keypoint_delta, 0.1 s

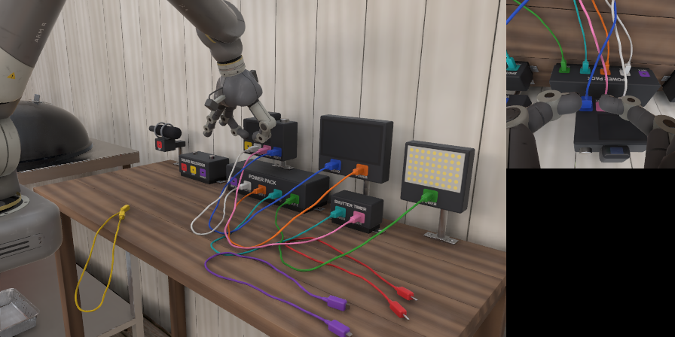R -5 191 1018, 23 93 30, -74 -3 68, 20, tips 0 -23 158, 30 125 157, 0 20 160, -30 125 157. Base. Camera 392, 0 25 97, 100 0 0

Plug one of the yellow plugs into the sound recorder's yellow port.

R498498498504500497497500503t500500500i500500500m500500500r500500500 B467500500
